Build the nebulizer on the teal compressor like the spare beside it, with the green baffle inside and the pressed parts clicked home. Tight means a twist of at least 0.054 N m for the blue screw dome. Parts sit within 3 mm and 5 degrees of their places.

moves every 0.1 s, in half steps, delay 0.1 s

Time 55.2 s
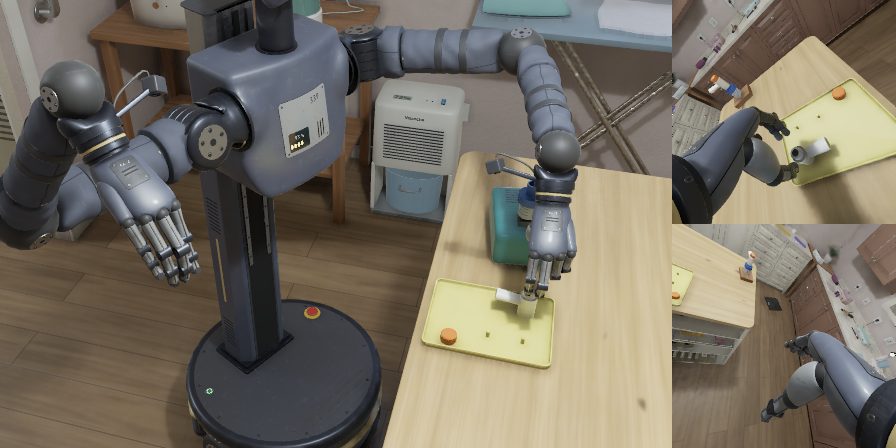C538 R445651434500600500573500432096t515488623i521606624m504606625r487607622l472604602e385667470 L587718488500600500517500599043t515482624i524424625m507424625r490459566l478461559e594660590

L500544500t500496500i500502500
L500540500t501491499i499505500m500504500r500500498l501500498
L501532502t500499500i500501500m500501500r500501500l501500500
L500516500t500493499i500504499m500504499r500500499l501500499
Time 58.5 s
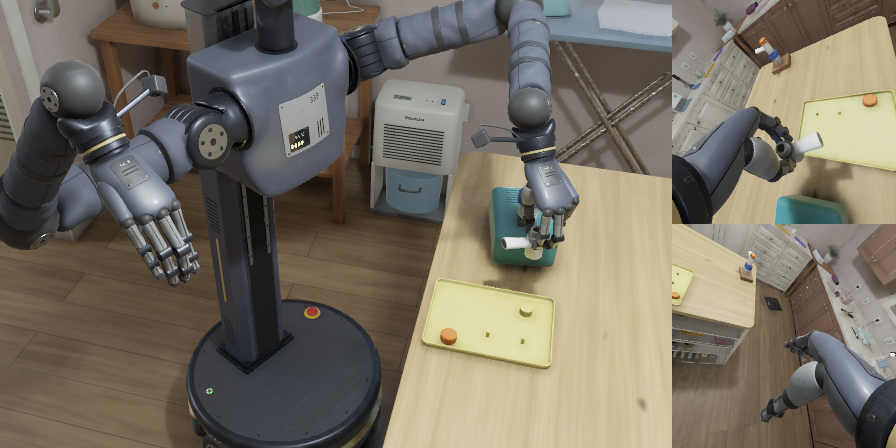C538 R445651434500600500573500432096t515488623i521606624m504606625r487607622l472604602e385667470 L589702502500600500461500592023t514475624i524438625m506436625r490458556l478459551e592639604

L505470533500464500500
L505470533500464500500
L505470533503462501500e486468511
L506470532503462501500e484468508
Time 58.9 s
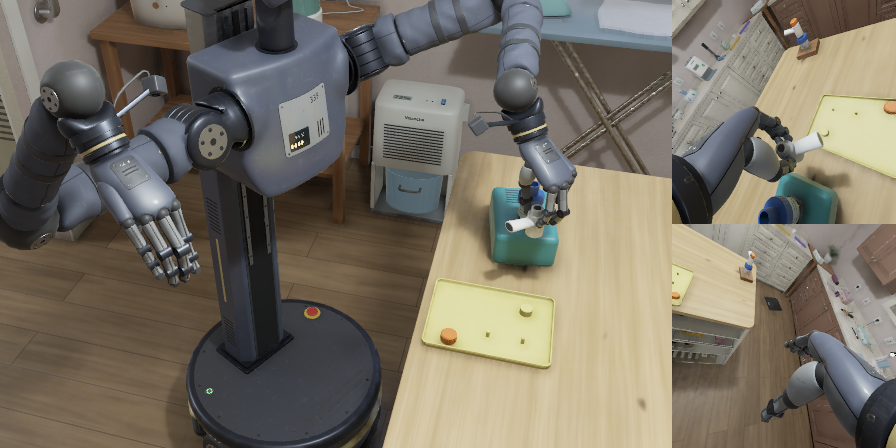C538 R445651434500600500573500432096t515488623i521606624m504606625r487607622l472604602e385667470 L590695509500600499437501578023t514475624i524438625m506436625r490458556l478459551e589634608

L505470530500464500500e485472510
L505470533500464500500e487474509
L505470533502464499500t503483496i498509497m500507498r500499499e485474507
L505470533503464501500e486476504
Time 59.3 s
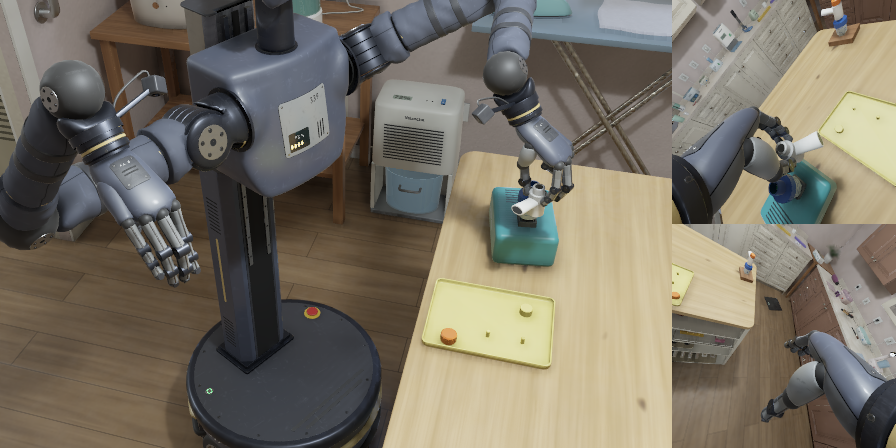C538 R445651434500600500573500432096t515488623i521606624m504606625r487607622l472604602e385667470 L591689516500600499418500558023t514475624i524438625m506436625r490458556l478459551e586628610

L505470533501464502500e486478504
L503470531500464500500e484476505
L505472533502464499500
L505474533500464500500
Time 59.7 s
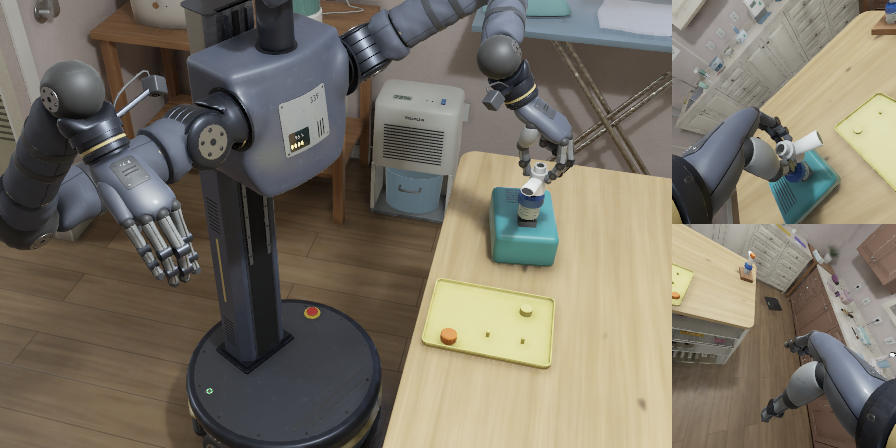C538 R445651434500600500573500432096t515488623i521606624m504606625r487607622l472604602e385667470 L592682523500600500406500534023t515475624i524438625m506436625r490457556l478459551e583623611

L506478532500464500500
L506486527500468500500
L504496524503474501500
L504508517503482501500
